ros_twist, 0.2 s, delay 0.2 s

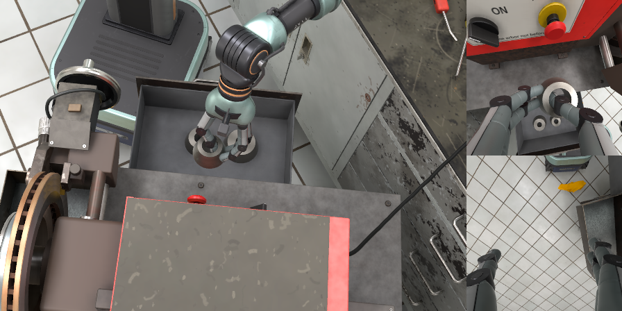R 657 -236 491, 0 0 -100, 0 100 0, 126, tips 0 -75 146, 12 74 147, -12 74 147. L 492 427 478, 40 1 -92, 2 -100 0, 5, tips 0 11 145, 12 -9 146, -12 -13 146. Camera 973 527 1675, -37 -6 -93, -31 95 7

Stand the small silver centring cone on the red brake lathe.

right_twist: {linear: {x: 0.000, y: 0.000, z: 0.000}, angular: {x: 0.00, y: 0.00, z: 0.00}}
right_gripper: {position: 0.126}
right_thumb: {thumb_x: 0.000, thumb_y: 0.000, thumb_z: 0.000}
right_index: {index_x: 0.000, index_y: 0.000, index_z: 0.000}
right_middle: {middle_x: 0.000, middle_y: 0.000, middle_z: 0.000}
left_twist: {linear: {x: 0.087, y: 0.083, z: 0.210}, angular: {x: -0.02, y: -0.07, z: 0.00}}
left_gripper: {position: 0.000}
left_thumb: {thumb_x: 0.000, thumb_y: 0.000, thumb_z: 0.000}
left_index: {index_x: 0.000, index_y: 0.000, index_z: 0.000}
left_middle: {middle_x: 0.000, middle_y: 0.000, middle_z: 0.000}
